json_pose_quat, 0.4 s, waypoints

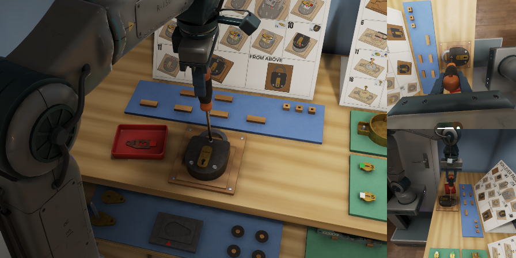R 458 -101 1063, 1 -1 -100, -100 -3 -1, 31. Camera -93 -257 1584, 63 21 -75, 25 -97 -6
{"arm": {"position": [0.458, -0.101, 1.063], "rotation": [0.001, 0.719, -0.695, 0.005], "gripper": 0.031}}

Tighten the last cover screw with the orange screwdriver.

{"arm": {"position": [0.465, -0.104, 1.061], "rotation": [-0.001, 0.349, -0.937, -0.001], "gripper": 0.023}}
